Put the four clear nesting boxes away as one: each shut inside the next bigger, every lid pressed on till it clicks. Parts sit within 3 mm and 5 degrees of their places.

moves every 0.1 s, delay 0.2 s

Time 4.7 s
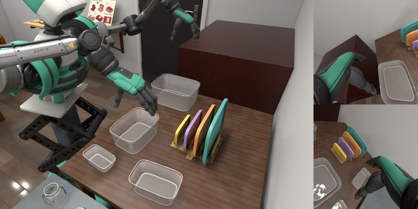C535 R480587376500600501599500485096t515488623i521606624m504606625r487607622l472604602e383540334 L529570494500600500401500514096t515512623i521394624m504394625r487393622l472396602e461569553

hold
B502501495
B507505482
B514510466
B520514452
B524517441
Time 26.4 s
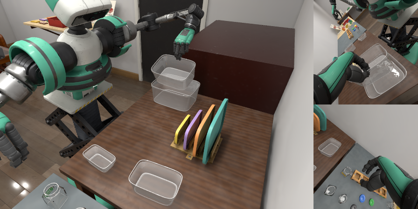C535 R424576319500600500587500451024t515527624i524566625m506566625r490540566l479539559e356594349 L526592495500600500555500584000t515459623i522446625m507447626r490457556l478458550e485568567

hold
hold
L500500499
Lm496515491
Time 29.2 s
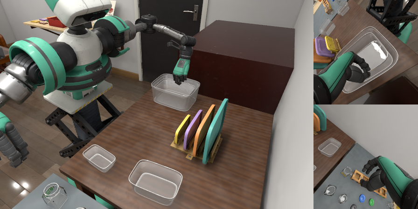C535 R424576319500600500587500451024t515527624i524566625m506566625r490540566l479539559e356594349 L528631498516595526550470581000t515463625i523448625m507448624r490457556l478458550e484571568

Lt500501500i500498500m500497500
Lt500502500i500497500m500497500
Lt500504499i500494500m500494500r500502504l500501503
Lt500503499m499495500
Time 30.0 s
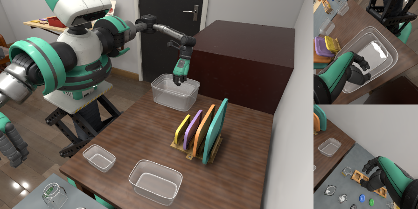C535 R424576319500600500587500451024t515527624i524566625m506566625r490540566l479539559e356594349 L528631498516595526550469581013t515468624i524440625m507440625r490459562l478460556e484571568

Lr500500502
Lr500500502
L500497500l501500502
L500491500m499500500r500501501
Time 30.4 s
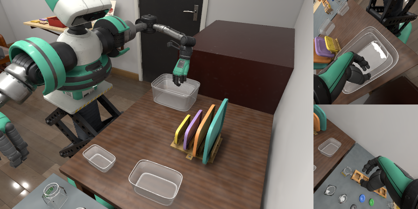C535 R424576319500600500587500451024t515527624i524566625m506566625r490540566l479539559e356594349 L528631498516595526550469581012t515467625i524439625m507440625r490459565l478460558e484571568

L499486499497500502500
L498482498490500506500
L499485498489500507500
L500492499
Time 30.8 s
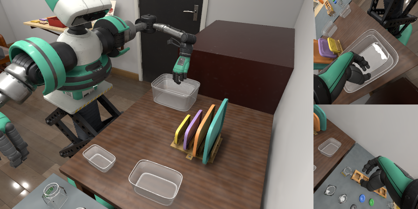C535 R424576319500600500587500451024t515527624i524566625m506566625r490540566l479539559e356594349 L527625497511598518551479583012t515467624i524439625m506440625r490460566l479460559e483570568

hold
hold
hold
L499505493498499501500
L499510487497499502500
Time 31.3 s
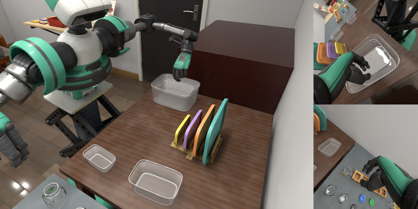C535 R424576319500600500587500451024t515527624i524566625m506566625r490540566l479539559e356594349 L527624497509598515552482584012t515467624i524439625m506440625r490460566l479460559e483570569

L499512488
L499512492499499500500
L500511497
L500509501499500500500
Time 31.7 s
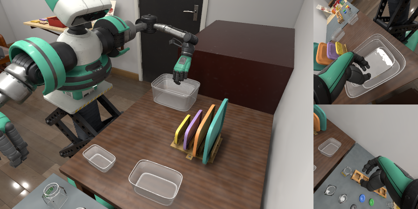C535 R424576319500600500587500451024t515527624i524566625m506566625r490540566l479539559e356594349 L527628492507599513551485585012t515467624i524439625m506440625r490460566l479460559e485571567

L501506503
L502502504
L503500504
L502499504
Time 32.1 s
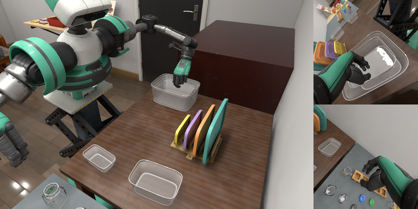C535 R424576319500600500587500451024t515527624i524566625m506566625r490540566l479539559e356594349 L527631493507599512551486585012t515467624i524439625m506440625r490460566l479460559e485571567

L502499504
L502500503
L502500502
L501499501
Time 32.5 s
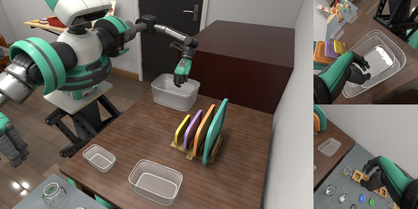C535 R424576319500600500587500451024t515527624i524566625m506566625r490540566l479539559e356594349 L528631494507599512551486585012t515467624i524439625m506440625r490460566l479460559e484571568

L499496499
L498492498
L499482498
L499474498
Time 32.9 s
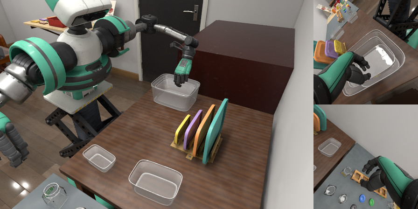C535 R424576319500600500587500451024t515527624i524566625m506566625r490540566l479539559e356594349 L528630494507599512551486585012t515467624i524439625m506440625r490460566l479460559e484571568

L499481499
hold
hold
hold
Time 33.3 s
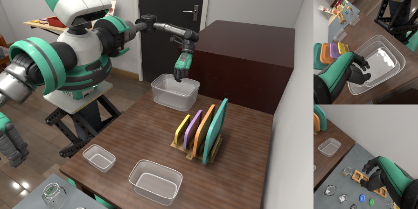C535 R424576319500600500587500451024t515527624i524566625m506566625r490540566l479539559e356594349 L528623493507599512551486585012t515467624i524439625m506440625r490460566l479460559e484570568

L499483495t500504500i500497500m500497500
L497468487499499501500
L493470469t500503500
L490480453499499501500
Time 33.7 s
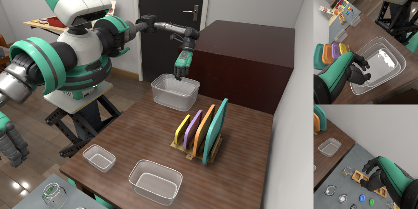C535 R424576319500600500587500451024t515527624i524566625m506566625r490540566l479539559e356594349 L527616491507599511550487585017t515469624i524437625m506437625r490460566l479460559e485570567

L488490442499498501500
L487496439498498501500e531497469
L487500439
L487499439498498500500
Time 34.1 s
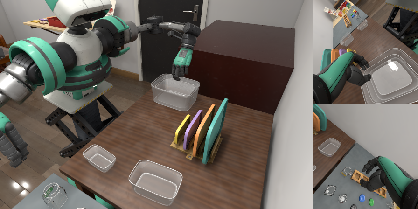C535 R424576319500600500587500451024t515527624i524566625m506566625r490540566l479539559e356594349 L522611468505599510549489587019t515470624i524436625m506437625r490460566l479460559e498570556

L487500439497498501500
L487500439497498501500
L487500438e521497453
L487500438498498500500e517495451
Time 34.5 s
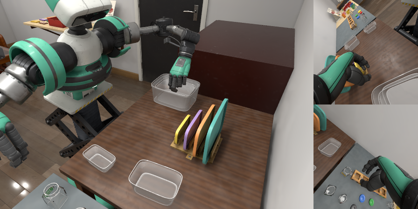C535 R424576319500600500587500451024t515527624i524566625m506566625r490540566l479539559e356594349 L517611442503600508547492588019t515470624i524436625m506437625r490460566l479460559e509569538

L487500438497498500500e513495449
L487501438
L488500438498498500500
L488500438497498500500
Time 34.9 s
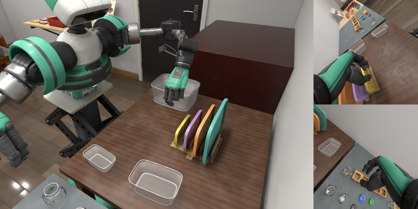C535 R424576319500600500587500451024t515527624i524566625m506566625r490540566l479539559e356594349 L511611415502600506545494589019t515470624i524436625m506437625r490460566l479460559e516568515

L488500439497498500500e496499445
L488500439497498500500e492497444
L488501438e486499443
L488506440498498500500e481503444
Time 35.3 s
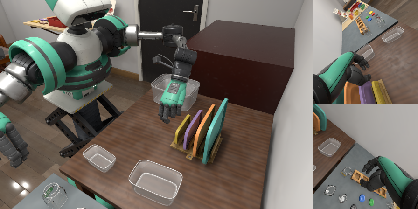C535 R424576319500600500587500451024t515527624i524566625m506566625r490540566l479539559e356594349 L506610389501600504543496590019t515470624i524436625m506437625r490460566l479460559e514567491

L490515447497498500500e479507452
L492526457497498500500
L495529468
L497526477498499500500
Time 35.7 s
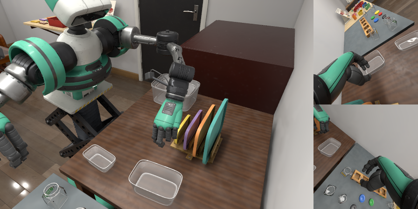C535 R424576319500600500587500451024t515527624i524566625m506566625r490540566l479539559e356594349 L501616366500600502541499591019t515470624i524436625m506437625r490460566l479460559e506570469

L499516488
hold
L501500500
hold
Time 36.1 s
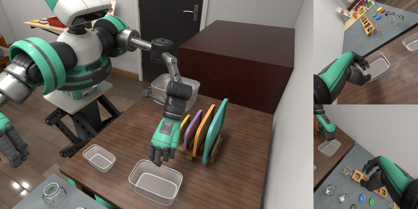C535 R424576319500600500587500451024t515527624i524566625m506566625r490540566l479539559e356594349 L500624359500600500540500592019t515470624i524436625m506437625r490460566l479460559e501574463

hold
L502513504
L503525508
L502527508
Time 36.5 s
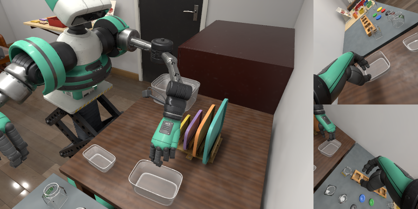C535 R424576319500600500587500451024t515527624i524566625m506566625r490540566l479539559e356594349 L500625360500600500540500592019t515470624i524436625m506437625r490460566l479460559e502575464

L502521505
L500517502e500505501
L500515501
L500508500
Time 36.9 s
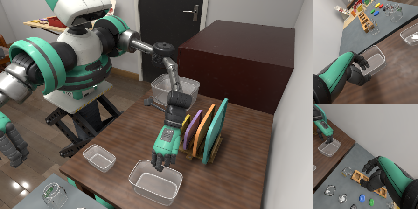C535 R424576319500600500587500451024t515527624i524566625m506566625r490540566l479539559e356594349 L501636362500600500540500592019t515470624i524436625m506437625r490460566l479460559e503580466

hold
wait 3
Lt500494500i500505500m500505500
hold
L500499500t500494500i500506500m500505500
